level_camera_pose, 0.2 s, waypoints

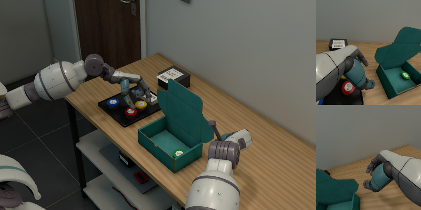R 246 980 1101, -26 64 72, 94 0 33, 29, tips 21 33 153, 30 83 154, 6 83 155. L -74 1038 1403, 41 74 -54, -80 0 -60, 39, tips 21 -17 153, 22 -98 155, 9 -54 92. Base. Camera 1153, 0 60 80, 100 0 0
R561745525474564572594500533029t500500500i500500500m500500500 L482759601541574446420500440039t500500500i500500500m500500500 B500500500

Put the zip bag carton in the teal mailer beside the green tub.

R561745525474564572594500533030t499499500 L481761615541575448422499438038t500501500
